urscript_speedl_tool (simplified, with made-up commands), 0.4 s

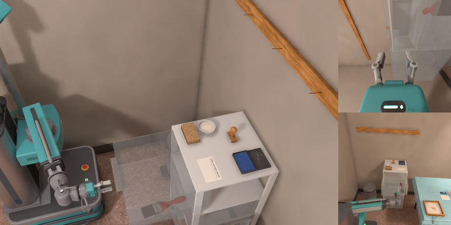R -251 1272 761, 97 0 26, 0 100 0, 42. Camera 1455, 1 73 69, 100 -1 0

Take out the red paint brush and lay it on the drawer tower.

speedl(in_tool([-0.001, -0.021, -0.002, 0.00, 0.00, 0.00]), a=5)
rq_move(101)
